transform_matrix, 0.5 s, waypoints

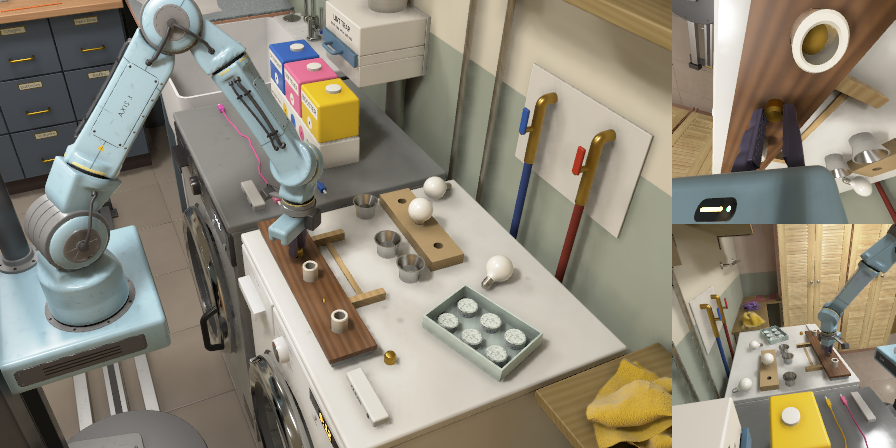R 476 -54 52, -1 -1 -100, 81 58 -1, 20. Base. Camera 134 -1005 883, 32 72 -61, 91 -41 0
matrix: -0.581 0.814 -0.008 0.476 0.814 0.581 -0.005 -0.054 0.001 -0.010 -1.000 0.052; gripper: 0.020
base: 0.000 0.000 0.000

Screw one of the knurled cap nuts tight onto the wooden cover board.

matrix: 0.485 0.874 -0.008 0.476 0.874 -0.485 -0.004 -0.065 -0.007 -0.005 -1.000 0.046; gripper: 0.012
base: 0.000 0.001 0.000
